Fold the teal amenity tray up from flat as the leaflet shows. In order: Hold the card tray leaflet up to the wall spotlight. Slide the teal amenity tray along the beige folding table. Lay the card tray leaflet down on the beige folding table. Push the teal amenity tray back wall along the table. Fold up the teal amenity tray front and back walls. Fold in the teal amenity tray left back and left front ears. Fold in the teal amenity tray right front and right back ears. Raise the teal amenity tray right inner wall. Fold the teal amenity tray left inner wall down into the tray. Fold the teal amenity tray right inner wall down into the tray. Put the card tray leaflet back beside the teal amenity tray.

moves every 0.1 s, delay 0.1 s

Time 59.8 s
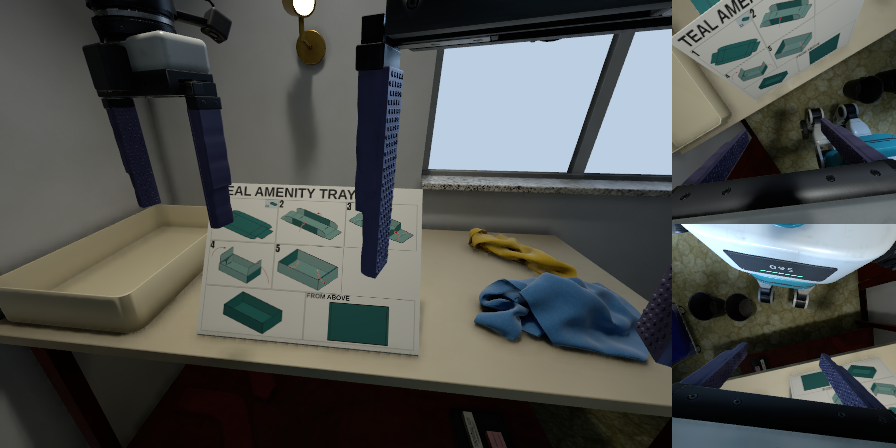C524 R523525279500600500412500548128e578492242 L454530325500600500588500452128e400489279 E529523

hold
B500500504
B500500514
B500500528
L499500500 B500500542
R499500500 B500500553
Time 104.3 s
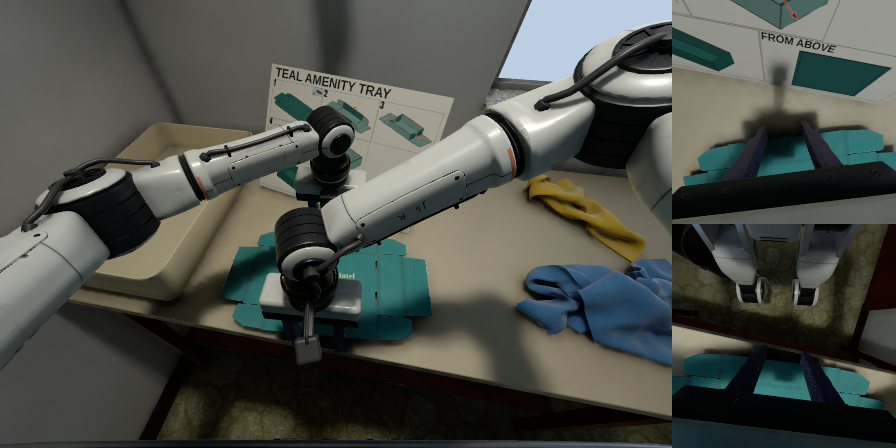C551 R493623284499600492400500510060e560524301 L499624345501600507600500490060e436555298 E500550

R501492516505501500500e500488498 L500494487495501501500e501495502
R502492519507501499500 L500494484493501501500
R503492523509501499500 L501496480491501501500
R503493527510502499500 L500499476490501501500
R502496522508501499500 L500498480492501501500
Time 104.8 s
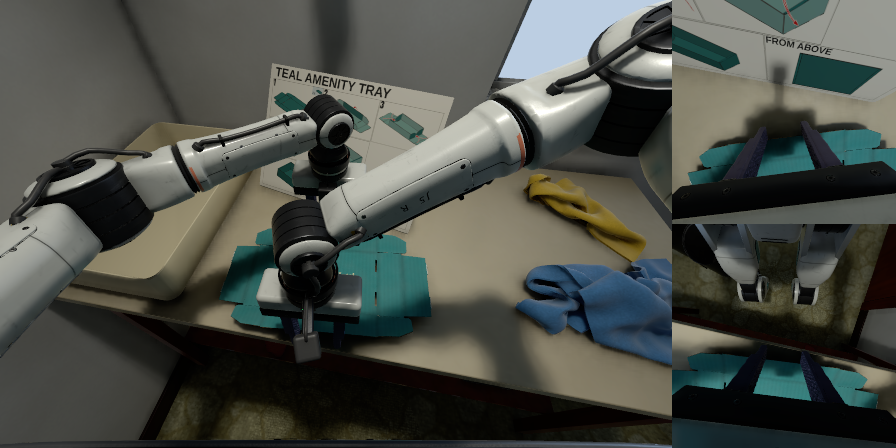C551 R493620286500600496400500510060e560520300 L499620343500600504600500490060e436552299 E500550

R503502519507500499500 L499500482492501501500
R502503518507500499500 L499502483492500501500
R502502517507501499500 L499502483492500501500
R502501515508501499500 L499502484492500501500
R502502513509500499500 L499502486492500501500
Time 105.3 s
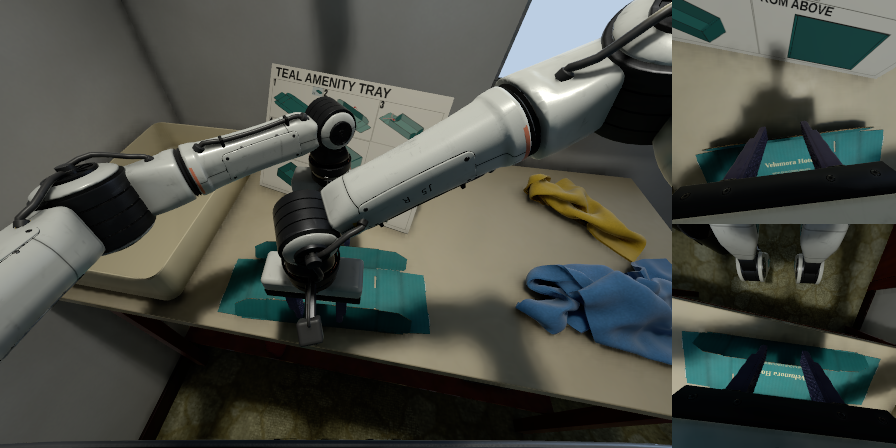C551 R494619296501600508401500511060e559517300 L498620334499600492599500490060e436554298 E500550

R501503512509500499500 L499503488491500501500
R501505512509500499500 L498505488490500501500
R501506509508500499500 L499505491492500501500
R499501496499500500500 L501500503502500500500
R498495484490500501500 L502495516511500499500
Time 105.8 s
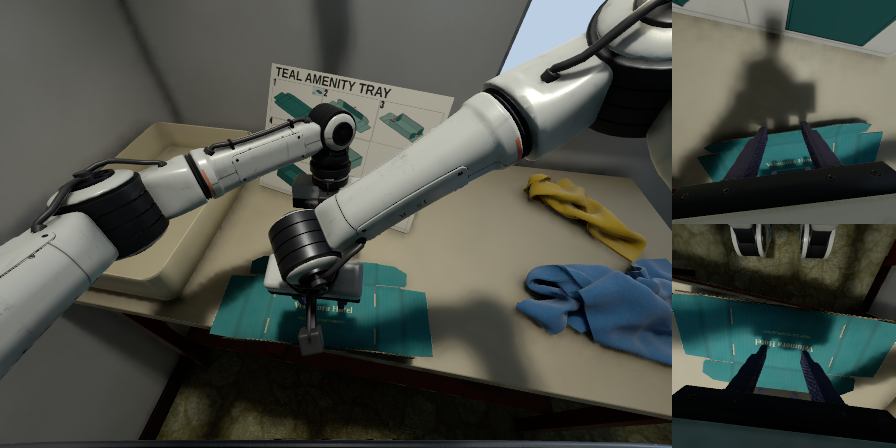C551 R495621302502598522401500511060e555516299 L497621328497597477599500490060e439555298 E500550

R497494477487500502500 L502495524513500498500
R497496475487500502500 L502496526512500498500
R498497476490500501500 L502496525510500499500e499492502
R498496479493500501500 L502496521508500499500
R498497486496500500500 L501497513
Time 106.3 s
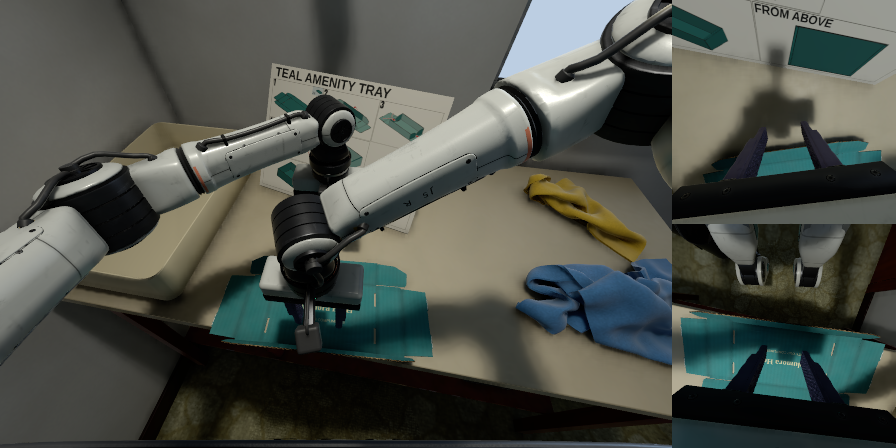C551 R493619291500600504401500511060e559518300 L499619339500600496599500489060e437553299 E500550

R499499495498500500500
hold
hold
hold
hold
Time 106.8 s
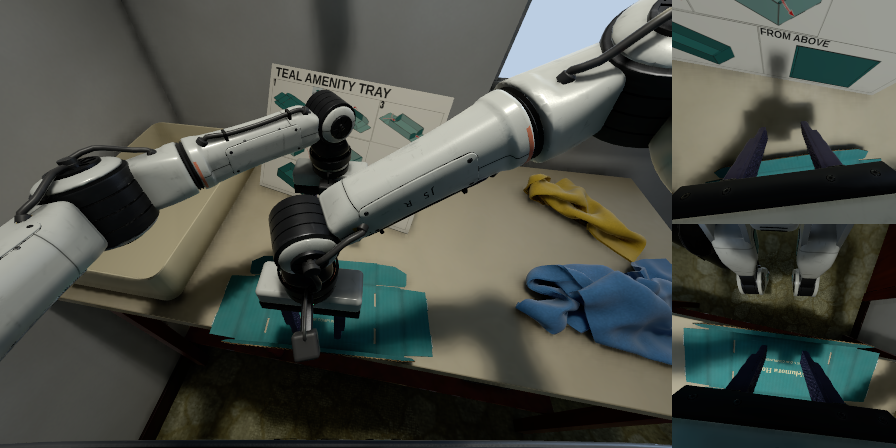C551 R493618287500600500401500511060e560518300 L499619342500600499599500489060e437552299 E500550

R500491496496499500500 L500502503
R500483490492499501500 L500505507
R499485483490500501500e508499500 L501507507
R497492476489500501500e502502500 L501508506
R497498473490500501500e500507501 L500509506
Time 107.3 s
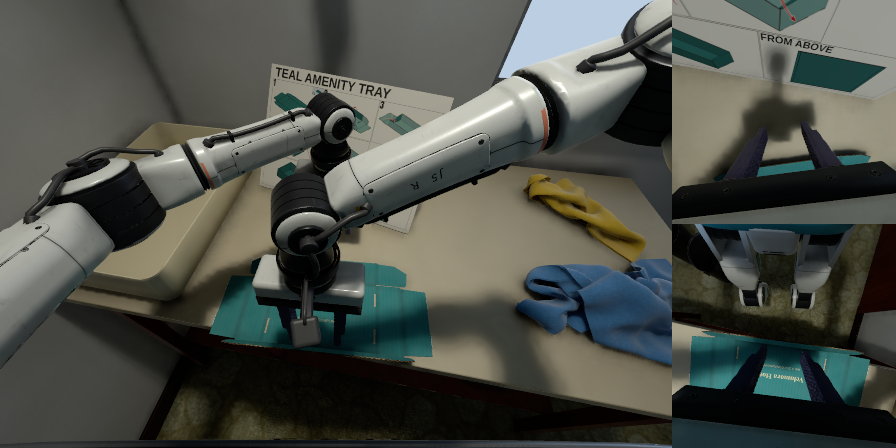C551 R492613282499599488401500510060e562518300 L499621345500600499599500489060e439552299 E500550

R497503473493500501500 L500509505
R498511482496500500500 L501508503
R499518492 L500507501
R500518501501500500500
R501514509502500500500
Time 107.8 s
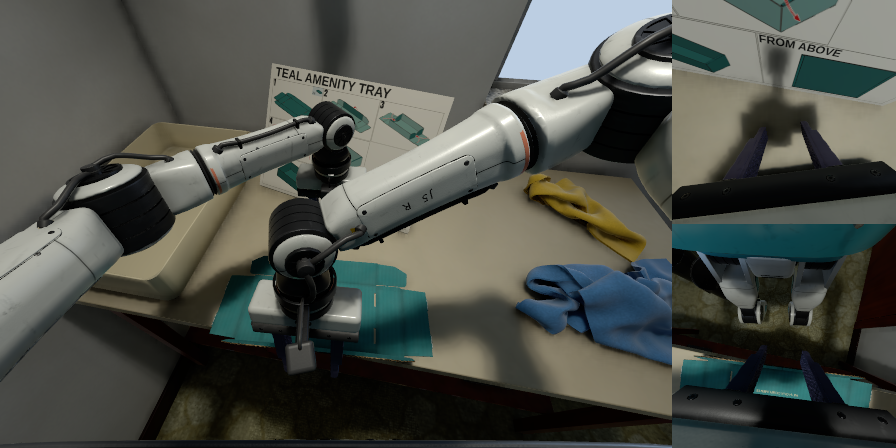C551 R492618272498598479401500510060e561522300 L499625346500600499599500489060e441554299 E500550

R502510519505500500500 L500500500
R503507528508500499500
R503508532510500499500
R504510531512500499500 L500500499
R503510528513500499500 L500500498
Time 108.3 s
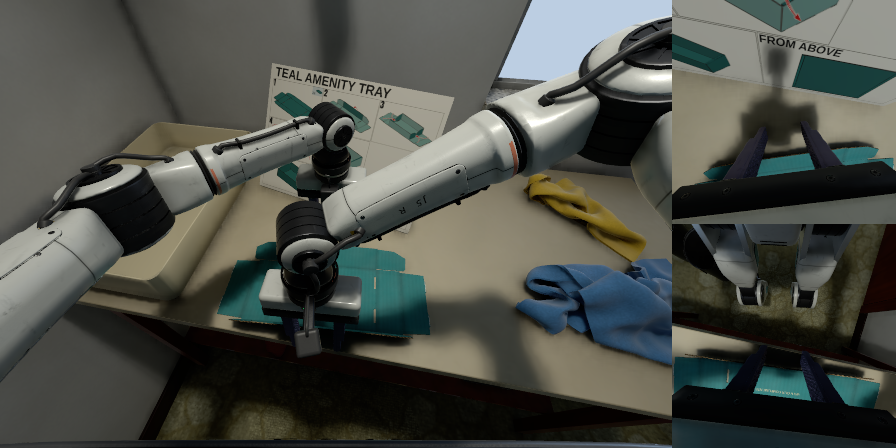C551 R493623285499600492400500510060e560523301 L499625346500600499599500489060e441554298 E500550

R502510524513500499500 L500500497
R501508518510500499500 L500500497
R501505512506500499500 L499500497
R501502508503500500500 L499501497
R501501504 L500501497
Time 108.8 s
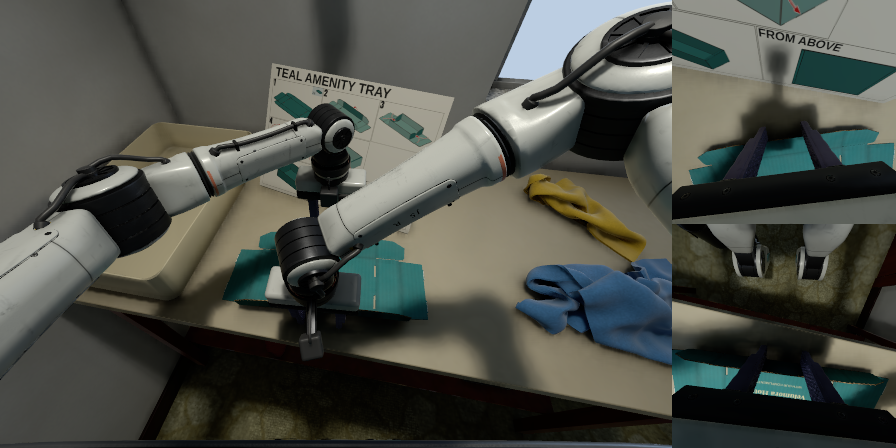C551 R494627295501600509400500510060e556522300 L499625345500600500599500490060e440554298 E500550

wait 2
L500501498
hold
L500501498500500500500
L500499497501500500500
L500496496503500500500
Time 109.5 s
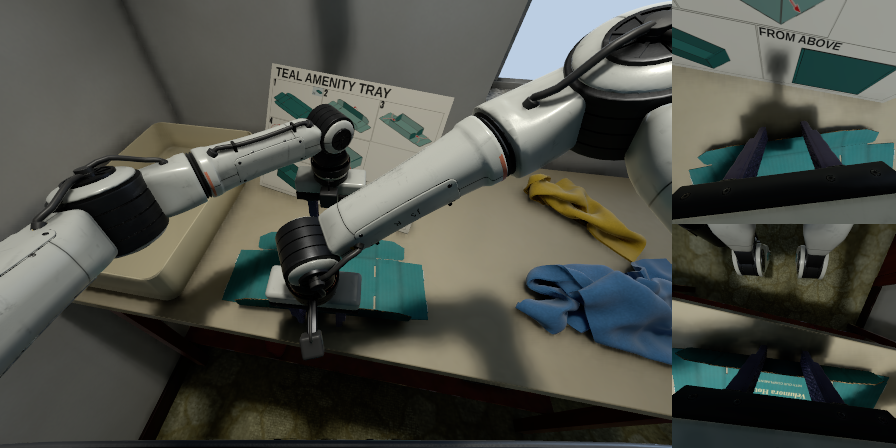C551 R494627296501600510400500510059e557521300 L499625345500600501599500490060e439554298 E500550

L500495495503500500500
L500495495
L500495494
L500495493498500500500
L500495492496500501500
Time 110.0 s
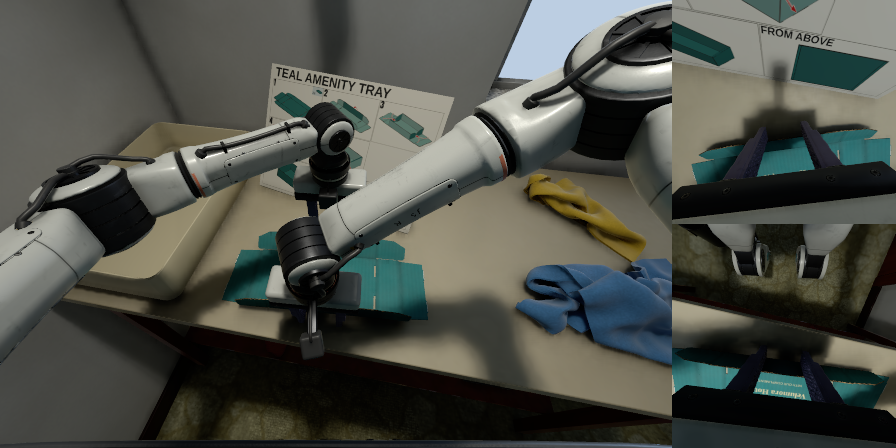C551 R494627296501600510400500510059e557521300 L499622343501600505599500490060e436554298 E500550

L500495490495500501500
L499496488495500500500
L499498487494500500500
L499501485494500501500
L499503484494500501500
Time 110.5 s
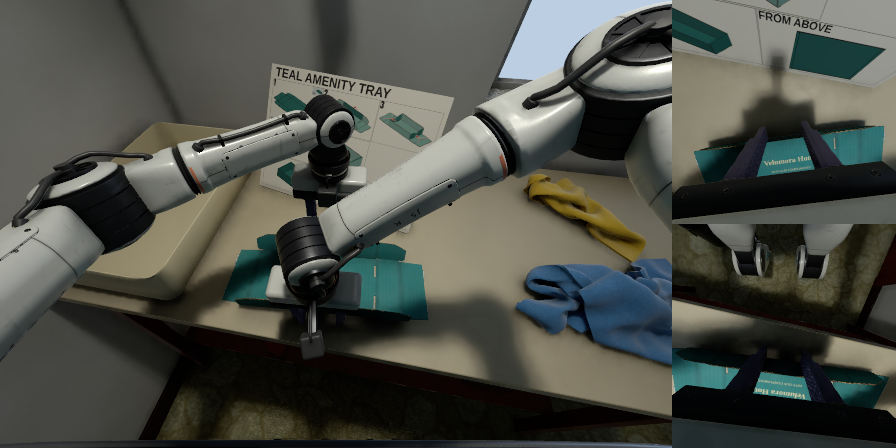C551 R494627296501600510400500510059e557522300 L498619339500600498599500490060e436553299 E500550

L499503484494500500500
L499502485493500500500
L499503486491500501500
L499505485489500501500
L499506486490500501500
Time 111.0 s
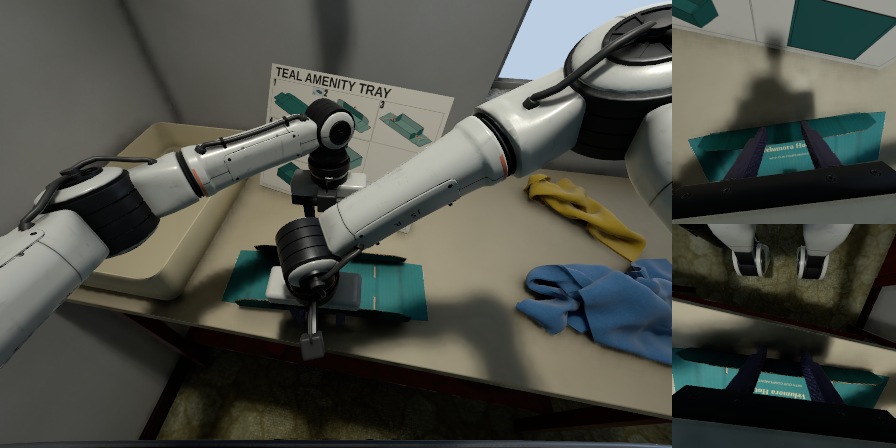C551 R494627296501600510400500510060e557521300 L498620331498599484599500490060e436554298 E500550

L499505490492500501500e506499500
Re497496499 L500501500501500500500
L502496513510500499500
L501495518512500499500
R500500499 L501497517510500499500
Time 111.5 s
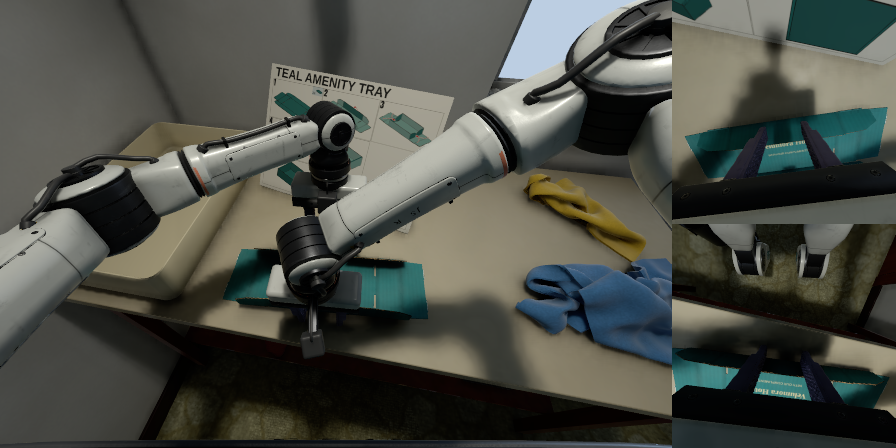C551 R494627296501599510400500510060e556520300 L498620331499599486599500490060e437554299 E500550

R500494492497500500500 L502498516507500499500
R499486484494500501500 L502498517506500499500
R498480481493500501500 L502497519505500500500
R498480482494500500500 L502496518504500500500
R499487489496500500500 L501497511503500500500
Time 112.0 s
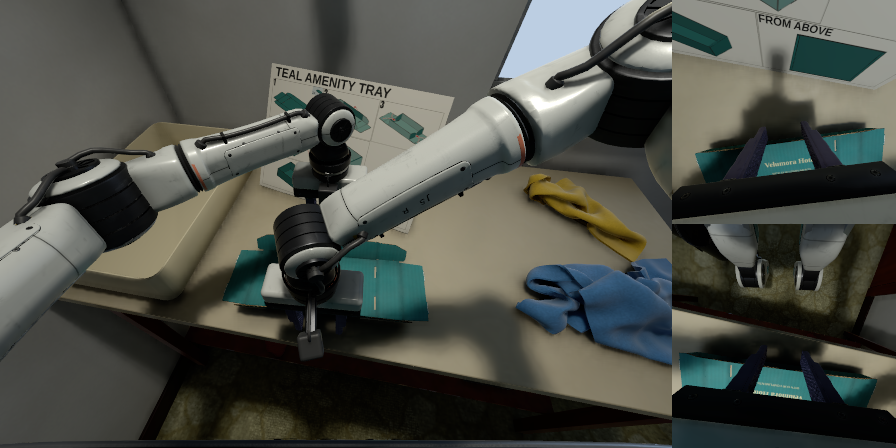C551 R493621290500600502400500510060e558518300 L498619341499600498599500490060e437552299 E500550

hold
hold
hold
R511487504500500500531 L491501502500500499479
R523475510500500500540 L482501504500500499460
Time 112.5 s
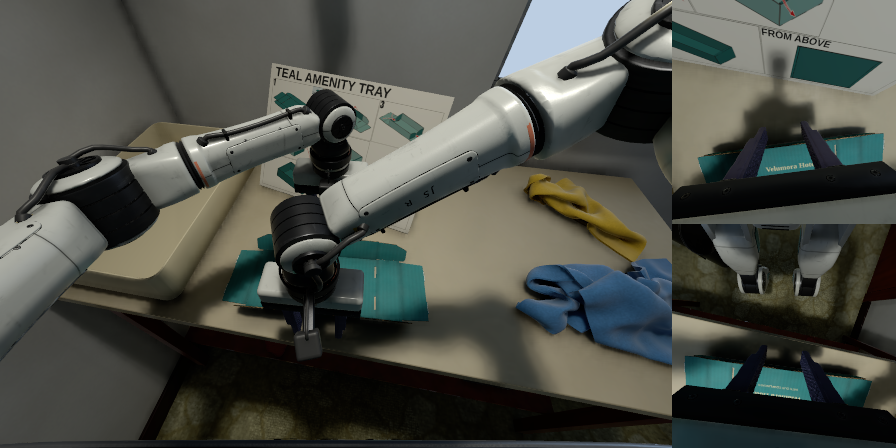C551 R494618288500600500400500510060e559517300 L498618342500600500599500490060e437551299 E500550

R529476517 L477501504500500499460
R532485521 L478501503500500499460
R533492525 L477502503499500499460
R533498526 L478502503499500499470
R533507526 L478501502
